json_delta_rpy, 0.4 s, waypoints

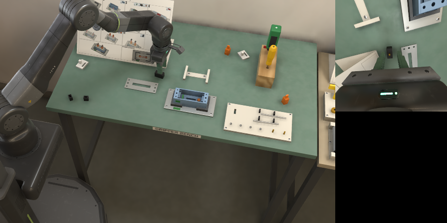R 533 -453 69, 0 -2 -100, -99 17 0, 34. Base. Camera -688 -703 1432, 59 11 -80, 20 -98 2

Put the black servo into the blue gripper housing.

{"arm": {"position": {"x": 9.0, "y": 13.6, "z": -10.2}, "rotation": {"roll": 1.1, "pitch": 0.1, "yaw": -1.0}}, "base": {"forward": 0.0, "left": -0.2, "turn_left": 0.0}}
